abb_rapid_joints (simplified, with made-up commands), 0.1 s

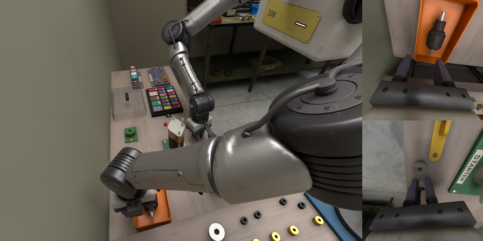R joints 56 13 -114 97 50 -67 -9, 320 -2 16, 0 0 -100, 95 30 0, 14. L joints 79 31 -120 68 -86 53 -54, 589 264 102, 0 0 -100, -100 4 0, 50. Torso joints 525. Base. Camera 542 468 591, -21 -69 -69, -96 27 3
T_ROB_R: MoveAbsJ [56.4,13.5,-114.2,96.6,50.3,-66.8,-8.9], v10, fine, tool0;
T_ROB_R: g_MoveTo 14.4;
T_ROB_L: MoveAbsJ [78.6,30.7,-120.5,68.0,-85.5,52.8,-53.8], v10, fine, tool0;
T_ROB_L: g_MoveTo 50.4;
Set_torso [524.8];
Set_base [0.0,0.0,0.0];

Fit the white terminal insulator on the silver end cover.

T_ROB_R: MoveAbsJ [59.0,14.3,-113.7,100.8,51.9,-68.9,-10.4], v200, fine, tool0;
T_ROB_R: g_MoveTo 0.0;
T_ROB_L: MoveAbsJ [78.6,30.6,-120.5,67.9,-85.5,52.8,-53.9], v10, fine, tool0;
